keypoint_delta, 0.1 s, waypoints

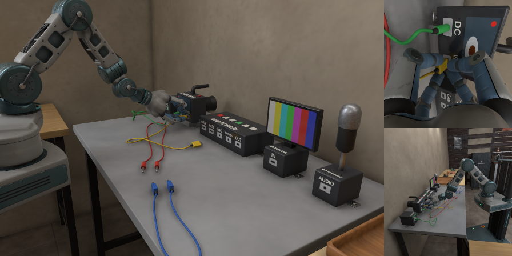R -42 326 1188, 77 47 42, 63 -64 -44, 14, tips 0 -24 157, 11 0 151, 0 10 151, -24 0 157. Base. Camera 391, 0 31 95, 100 0 0

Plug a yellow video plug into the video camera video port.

R508500504510490493492509506t500517491i489500493m500489493r528500484 B500500499
